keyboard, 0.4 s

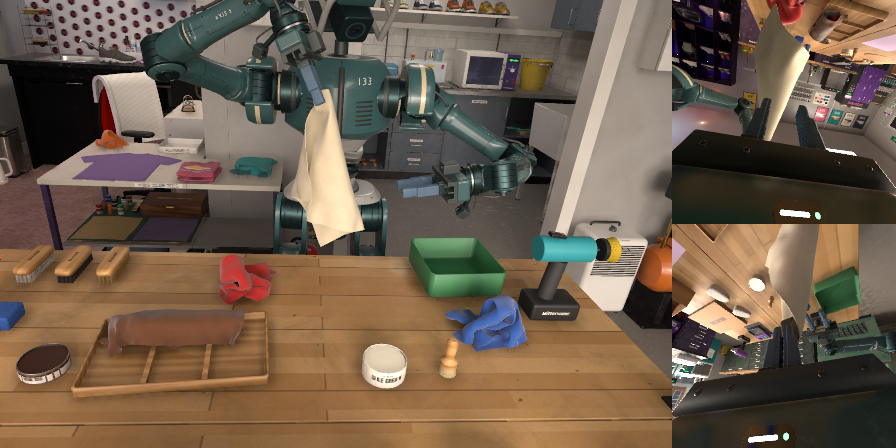R -23 160 901, 42 87 -27, 25 17 95, 2. L 165 336 907, -98 15 -10, 10 0 -100, 36. Base. Camera 604, 2 43 90, 100 -6 0

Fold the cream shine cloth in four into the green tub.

R> d1 r1 w2 i2 e15 l1 x2 L> a2 f7 w6 q4 x3
